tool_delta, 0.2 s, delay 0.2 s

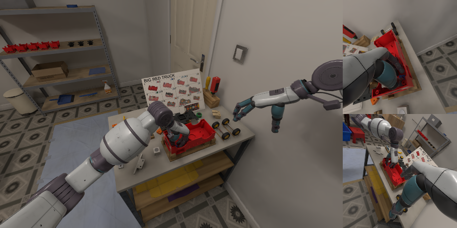R 338 391 397, 0 100 1, -87 0 48, 119, tips 21 -14 152, 30 130 154, 6 130 154. L 30 603 446, -15 99 -8, -85 -17 -50, 15, tips 22 -39 153, 34 -74 154, 9 -75 154. Base. Camera 663, 0 66 76, 100 0 0

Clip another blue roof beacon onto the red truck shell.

R500500500t500500500i500500500m500500500 L500504482500500500498t500499500i500499500m500500500 B500500500
